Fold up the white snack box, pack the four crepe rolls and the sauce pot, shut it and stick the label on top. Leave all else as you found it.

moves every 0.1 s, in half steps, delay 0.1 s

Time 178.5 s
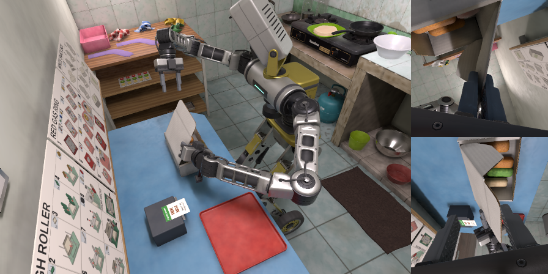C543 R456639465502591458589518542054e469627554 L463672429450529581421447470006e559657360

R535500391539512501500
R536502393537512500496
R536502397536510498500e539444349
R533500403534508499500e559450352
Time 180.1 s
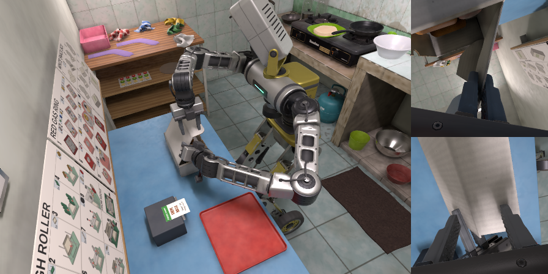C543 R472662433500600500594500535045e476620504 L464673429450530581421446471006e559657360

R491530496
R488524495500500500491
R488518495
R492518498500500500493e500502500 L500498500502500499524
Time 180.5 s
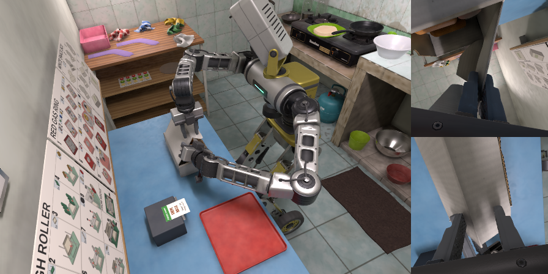C543 R471665432500600500593500535037e475622503 L464673429450530581421447471006e559657360

R495514498 L507502501
R497512499 L513506499502500499540
L520510486502500499519
L525510475500500500512
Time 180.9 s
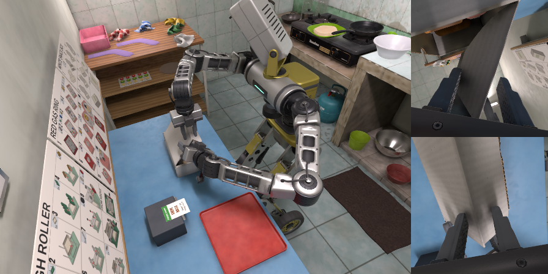C543 R470666432500600501594500535032e475621503 L466673428450529582421447470050e562658359

L523508464500500500500
L519504460e527492494
L522494449
L527480439
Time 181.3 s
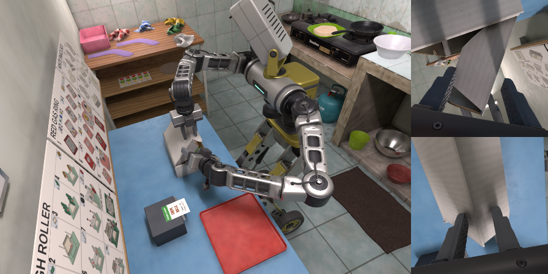C543 R470666432500600501594500535032e475621503 L471674419450529581421447470060e569657358

L521484451
L509494479
hold
hold
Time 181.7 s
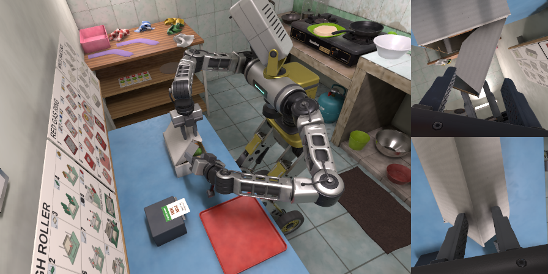C543 R471666432500600501594500535032e475621503 L474672412450529582421447470060e573655357

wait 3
L497502499
hold
hold
L466506496498506485490
L433514492496510468470
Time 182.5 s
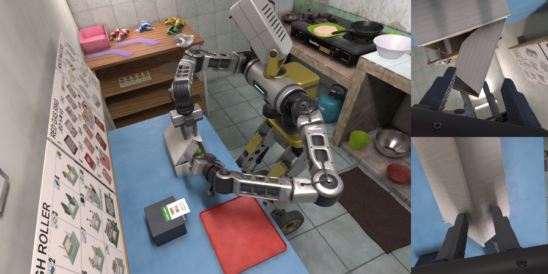C543 R471666432500600501594500535032e475621503 L472672412453531582418450472050e569656358

L426522487492510454500
L437526483490506446480
L445522480488504447500
L449522483489504449500
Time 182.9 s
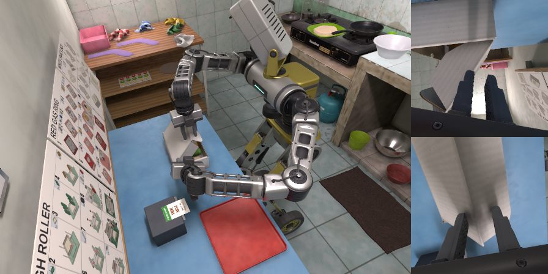C543 R470666432500600501594500535032e475621503 L459676409471548582405478479010e544652365

L451526498491504455490
L448536522492502461500
L457546545494500473500
L473556561
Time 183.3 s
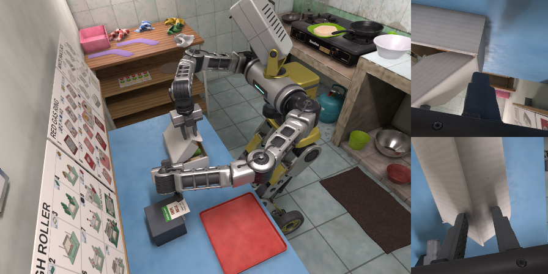C543 R470666432500600500594500535032e475621503 L447684413492560579402510482000e523650382

R503508501498500505500 L489560554499500498500
R508516502494500515500 L504556535
R514522504492500523500 L510542517e514512488
R517526506491500528500
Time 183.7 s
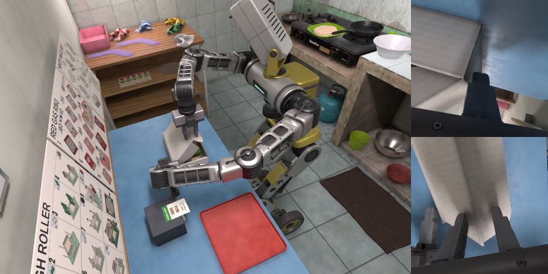C543 R472669433490600498593510535032e474620506 L446695421491560579402510481000e523654383

R504538502495502512512
R475552493505506481500 L504510502
R466552489507506475510
R483540494498504501500
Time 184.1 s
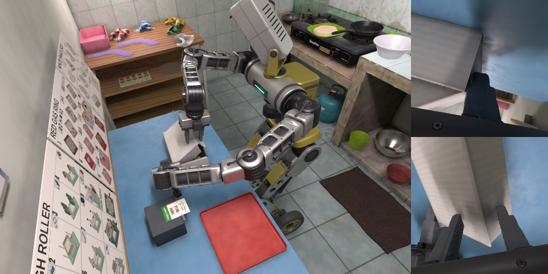C543 R471677432495600499594505532053e473626505 L446695421491560579402510481000e523654382

R500526496491500526500e506468510
R502522499489500529505e534404508
R500524500492502523500e559384494
R498524504495502512504e560412484
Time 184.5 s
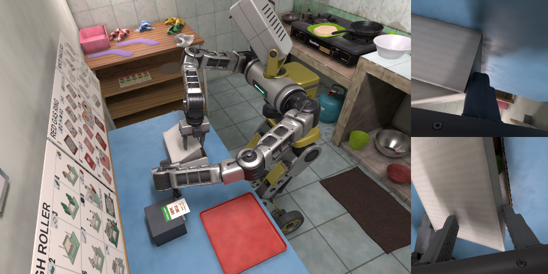C543 R472683432480598494593521532058e479611505 L447695421491560579402510481000e523654382

R500520504498502501500e531462489
R505516504503500489507e500502496
R508516507507500480500
R510516506510500476505
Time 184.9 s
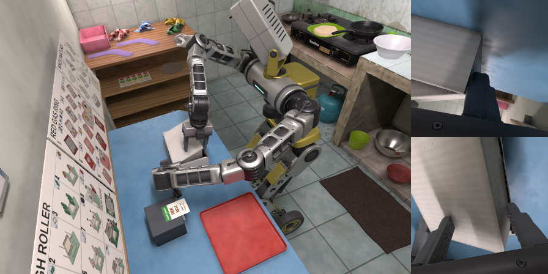C543 R473685433483598494593518531070e482608504 L447695421491561579402510481000e523654382

R509512504508500477500
R508510502505500481500
R508512502505500484500
R508512502506500485500
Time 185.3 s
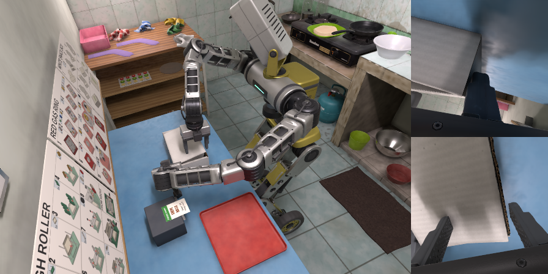C543 R475688434499600500595501532075e479613503 L447696421492561579402511482000e523654382

R506510503504500486500
R505510502503500489500
R503506501503500494500
hold
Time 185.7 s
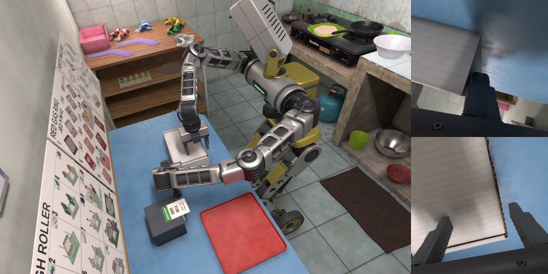C543 R475689434505600502595494531075e478616502 L447696421492561579402511482000e523654382

hold
R501478502 L501480474
R496456505498500497486 L504460447498500501500
R479454516495500491500 L514442423496498505500
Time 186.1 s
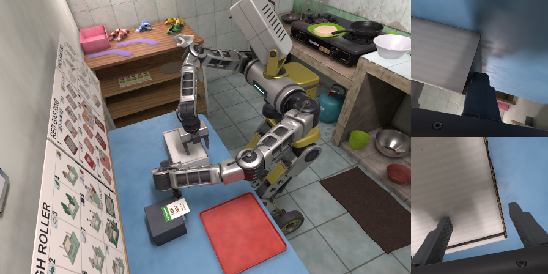C543 R475684434506600502595494531061e478614504 L447692416492561579402510482000e523652382

R463468528495498487476 L522438417491496508514
R456480532492498486500e481504540 L529452433481492515509
R460486532492498486500 L535468457475488521500
R460486532493498488500 L539476467472488523500
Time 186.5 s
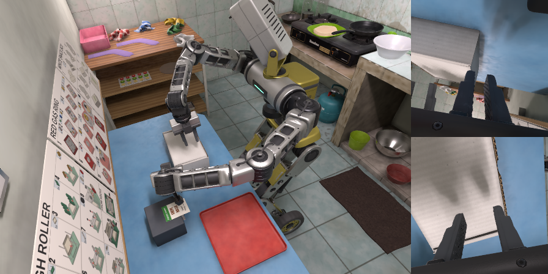C543 R468680440515599497594487533037e474615512 L452682402483568572403500477008e536645370

R457486534492498486476 L539478467470488524506
R446484539492498482500 L545480458462484531500
R435480548490498478487 L553478447453480538510
R440480548489498481500 L553484440447476544500
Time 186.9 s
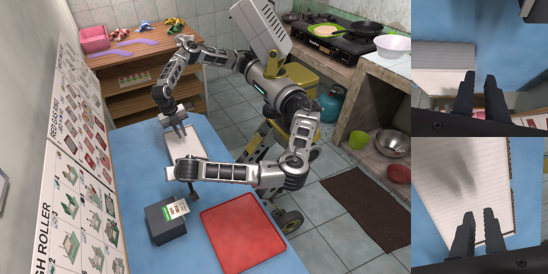C543 R455675450529595491590476536000e470620520 L463676392455578543411466469020e559640359

R451484539491500484500 L549496433444476548507
R470490524495500491500 L541504433446478547500
L529510438451480539500
R498500501 L523512443455482535503
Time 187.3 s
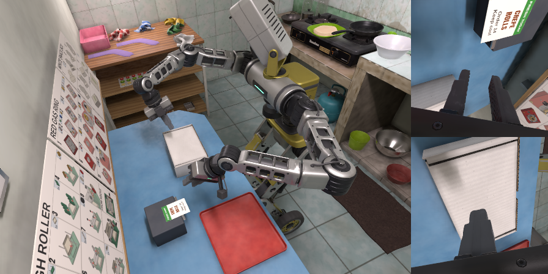C543 R448673455537592486588471538000e468624523 L472676379428569507432431475027e583642357

R500502500502500499500 L519512448460484532500
L516508459469486527500
R500500500500500500500 L508504477483492514500
L502502492493498504500
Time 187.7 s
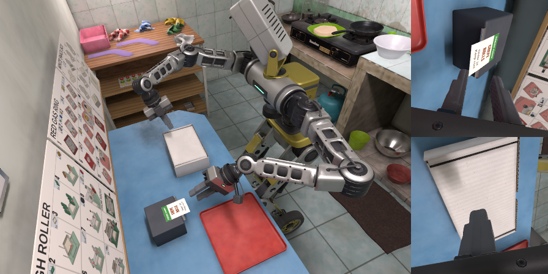C543 R448673455537592487588470537000e468624522 L476678369416551483450414488030e591645358

R499500498 L499500498
hold
L495504498499498503500
L477526497498498513500
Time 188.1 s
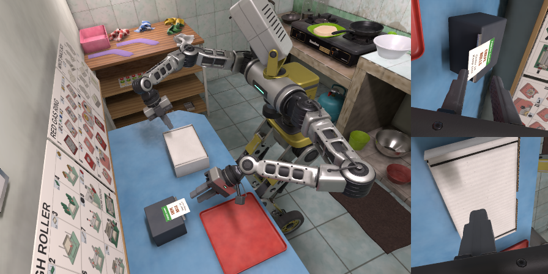C543 R448673455537592487588470537000e468624522 L476678369415550481451413489030e590646357

L460546495496500518500
L450542494496500514500
L455526493
L474512494
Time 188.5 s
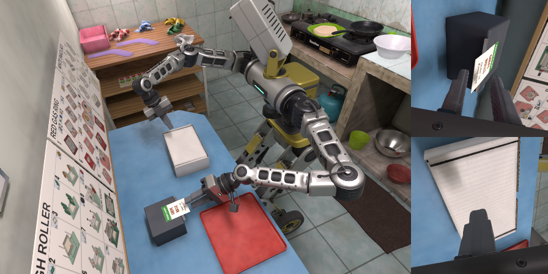C543 R448673455537592487588470537000e468624522 L467686368411541480460409491030e582649357

L492504498
hold
L500500500500500500491
hold
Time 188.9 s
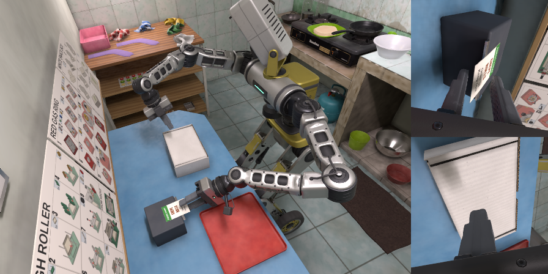C543 R448673455537592487588470537000e468624522 L465687367411541480460409491029e581649357

hold
hold
L500500500500500500479
hold
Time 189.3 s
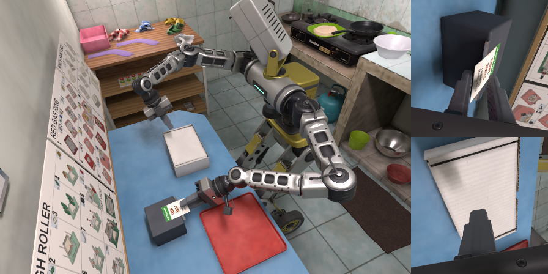C543 R448673455537592487588470537000e468624522 L465686367411540480461408491000e581649357

hold
hold
hold
L503508501498502497500
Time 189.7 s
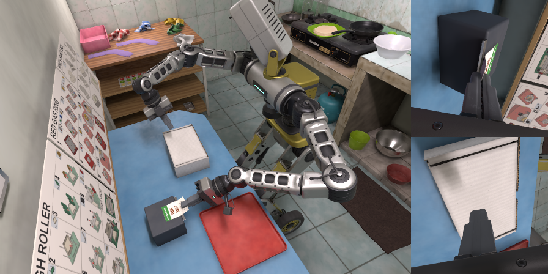C543 R448673455537592487588470537000e468624522 L465686367410539480462408490000e581649357

hold
hold
R500500500 L509484504
L512462509
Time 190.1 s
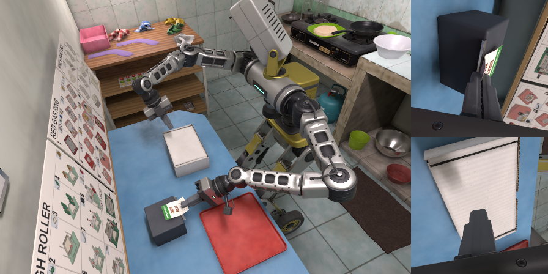C543 R448673455537592487588470537000e468624522 L465685367411540480461408490000e582649357

Re500498500 L504450528501502493500e497474499
L494460554501504486500
L479476585502506478500
L470490609504506475500
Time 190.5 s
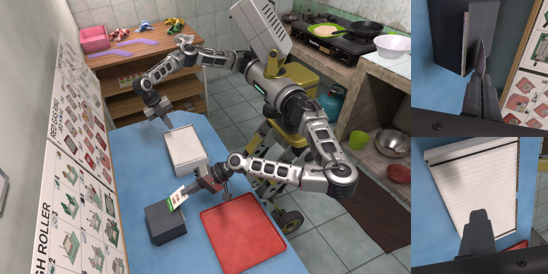C543 R448673455537592487588470537000e468623522 L464677379415549483452413491000e576644357

L469494621504506475500e393466517
Re502496499 L476494624504506479500
L488494626503504485500
L498494627502504492500
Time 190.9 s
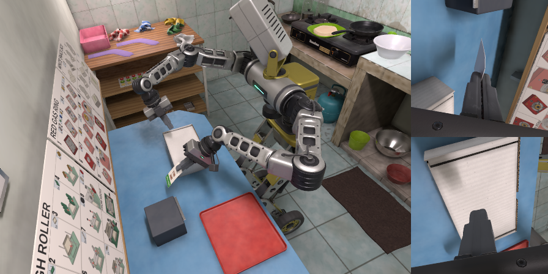C543 R448673455537592487588470537000e468623522 L459675409423563488438422491000e553637362

L507496627502502499500
L515496625500502504500
L521496623499502507500
L523498618499500510500e412492573
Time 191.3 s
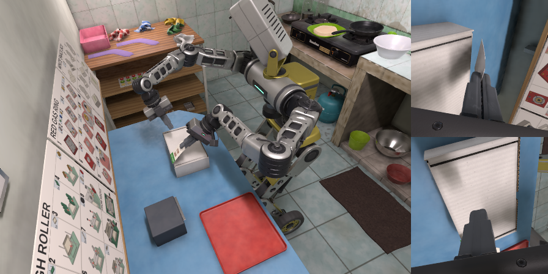C543 R448673455537592487588470537000e468623522 L463674436421560489440420492000e533635373

L517510591499500507500e431498564
L510522559500500504500e455508546
L506520527
hold
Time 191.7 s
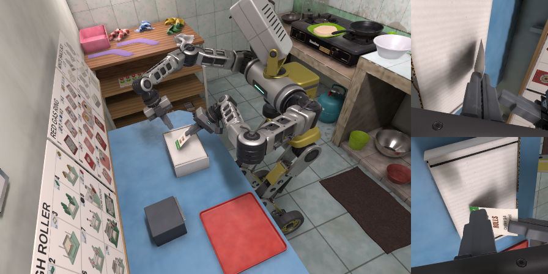C543 R448673455537592487588470537000e468623522 L465678448419558488443418492000e522636384

hold
hold
R508514486500496500500 L503518501
R518528471500494500500 L505536502
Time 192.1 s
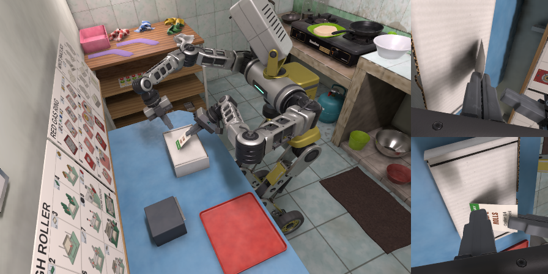C543 R449674454537592487587470538000e468624521 L465679448419558488443418492000e522636384

R527538459500496500500 L505540502
R532542455 L504534502
R522544467 L503520501
R510544481
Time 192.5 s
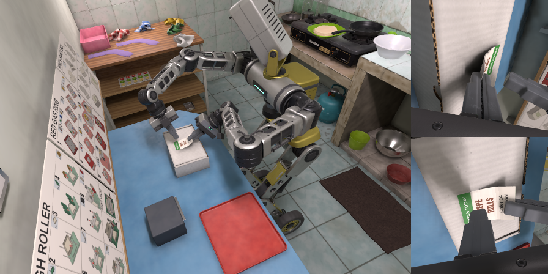C543 R454683446537592488587470540000e468628516 L466686448419558488443418492000e521641384

R502538492
R501530497
R500518500e500502500
R501512502 L500500500498500501514
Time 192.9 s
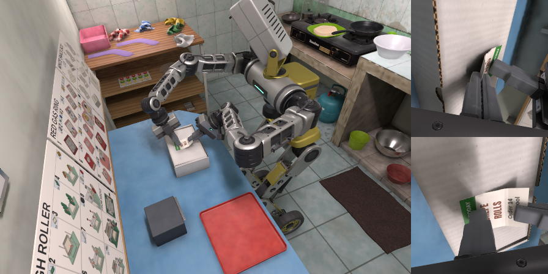C543 R455689445537592487587471540000e468630515 L466686448419558488443418492000e521641384

R501512502 L500502500500500500512
hold
L500500500500500500500
L501500502
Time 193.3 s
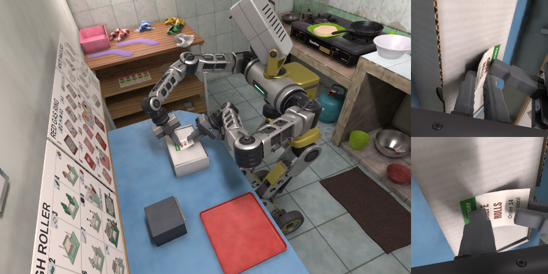C543 R455689445537592487587471540000e468630515 L466686448419557488443418492012e521641384

L509498504
L523496508
L534490511
R501510502 L537486513
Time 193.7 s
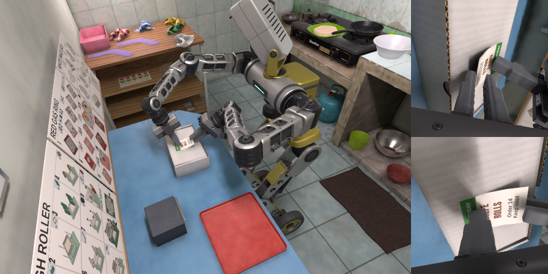C543 R455689445537592487587471540000e468630515 L471685450419557488443418492012e520641385

R498500501 L535484513
R504490502 L526484510
R524488510 L515490506
R541492516
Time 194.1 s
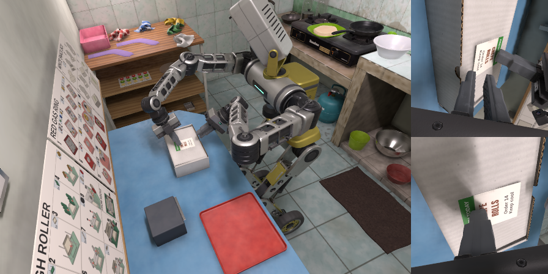C543 R457687445537592488587470540000e468629517 L477682452419557488443418492012e519639387

R530510513
R509524504
R500520500
R500512500
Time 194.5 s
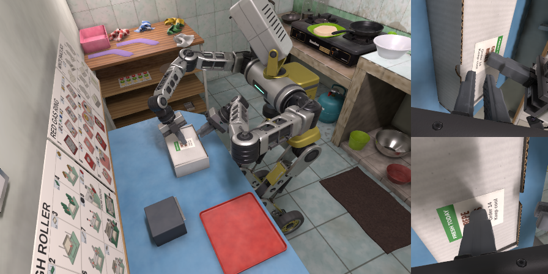C543 R461689447537592487587471540000e467628520 L477682452419557488443418492012e519639387

R500500500
R505488502
R526486509e502480515
R541492516e501476527 L501498502
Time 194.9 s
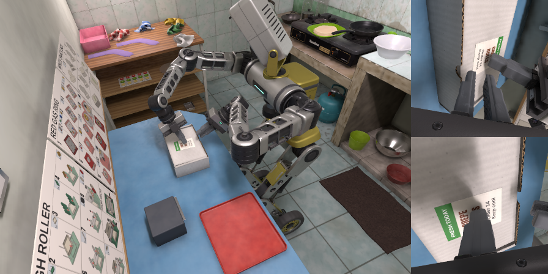C543 R463687448537592488587470540000e467626522 L477682452419557488443418492012e519639387

R530512513
R511524503
R500520500
R500512500
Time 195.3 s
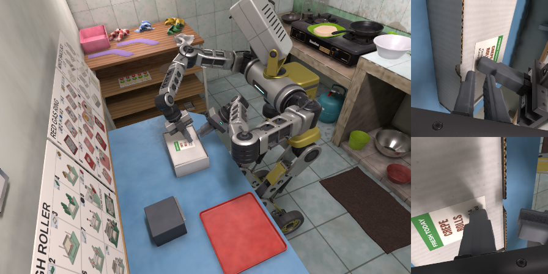C543 R467689449537592487587471540000e467626524 L477682452419557488443418492012e519639387

hold
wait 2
R496482505502500499514 L499468498
R489450513502500499525 L499436494502500495529
R473426538 L497412479502500476500
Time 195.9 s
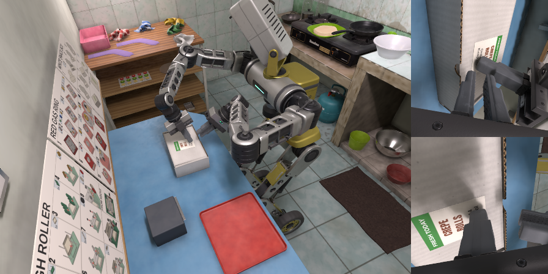C543 R466686450537592488587470540021e468624525 L477677452419558488443418492017e520635386

R457422566498500501523 L499406466506500458527
R448424578e507468553 L499418466507500455500
R448428578500500500512 L501440474504500463500
R456440564 L503468485503500480500
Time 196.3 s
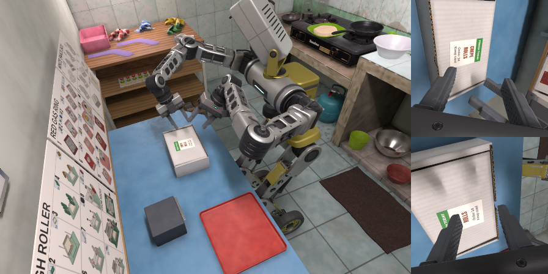C543 R457669464537592487587471540060e469618537 L476659445439578491422438489060e528625381

R468456548 L502490495
R483478526502498499500 L499500498502500499500
hold
L500502500500500500500
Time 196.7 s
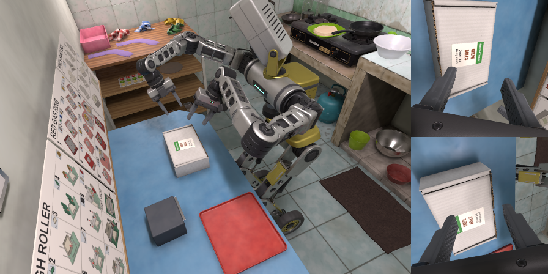C543 R451661473537592487587471540060e470617540 L477656444443582492419443488060e528625380

hold
hold
L500500500
hold
